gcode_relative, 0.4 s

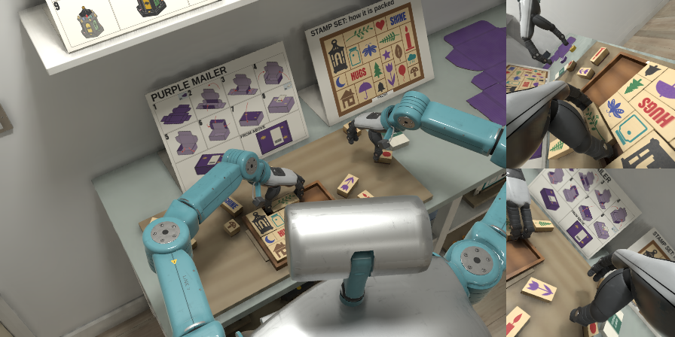R 565 -330 137, 0 0 -100, 96 27 0, 67, tips 15 6 124, 21 88 126, 4 88 126. L 553 -90 52, -1 -1 -100, -10 99 -1, 75, tips 15 -1 125, 21 -90 126, 4 -91 125. Base. Camera -226 267 1182, 61 -22 -76, -39 -92 -5

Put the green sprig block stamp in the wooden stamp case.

T1 G91 G1 X0.0 Y0.0 Z0.0 A0.0 B0.0 C0.0 S67.2
T2 G91 G1 X0.0 Y-0.1 Z-0.8 A0.5 B-0.2 C0.0 S61.1
T2 M100 (thumb) -0.3 11.5 -0.7
T2 M100 (index) -0.5 -5.1 -0.7
T2 M100 (middle) -0.1 -1.5 0.0
